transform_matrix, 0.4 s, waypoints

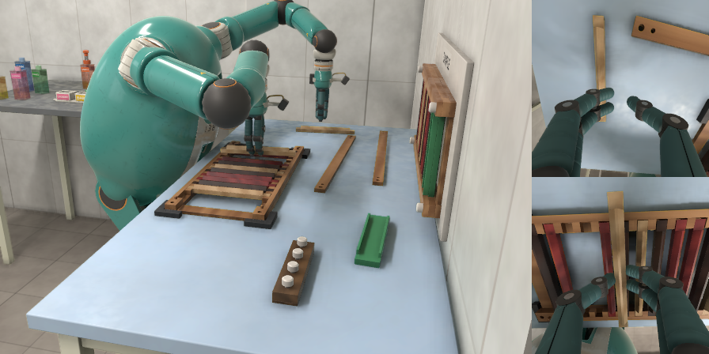R 309 -134 70, 4 1 -100, 2 -100 -1, 11, tips 0 -14 145, 12 14 146, -12 14 146. L 417 271 69, 0 0 -100, 9 -100 0, 17, tips 0 18 145, 12 -17 146, -12 -16 146. Base. Camera 621 -1336 458, -22 91 -35, 97 24 1
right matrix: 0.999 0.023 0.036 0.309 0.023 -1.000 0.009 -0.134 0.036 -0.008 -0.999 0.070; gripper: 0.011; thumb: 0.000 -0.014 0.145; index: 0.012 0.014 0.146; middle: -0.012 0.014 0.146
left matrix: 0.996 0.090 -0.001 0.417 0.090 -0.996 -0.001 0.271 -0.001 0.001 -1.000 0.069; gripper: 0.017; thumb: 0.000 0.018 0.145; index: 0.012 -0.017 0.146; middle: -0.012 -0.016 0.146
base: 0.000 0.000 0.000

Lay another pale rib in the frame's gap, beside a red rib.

right matrix: 0.999 0.008 0.041 0.289 0.007 -1.000 0.011 -0.062 0.041 -0.010 -0.999 0.063; gripper: 0.000; thumb: 0.000 -0.003 0.140; index: 0.012 0.006 0.143; middle: -0.012 0.007 0.143
left matrix: 0.995 0.098 -0.001 0.427 0.098 -0.995 -0.001 0.309 -0.001 0.001 -1.000 0.051; middle: -0.012 -0.017 0.146
